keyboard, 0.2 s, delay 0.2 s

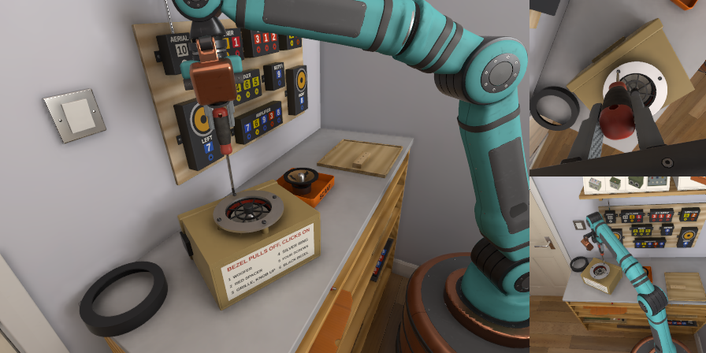R -106 158 569, 0 100 0, 99 0 15, 30. Camera 1301, -5 46 89, 99 10 0

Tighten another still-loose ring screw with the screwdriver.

> d1 f2 e15 x9
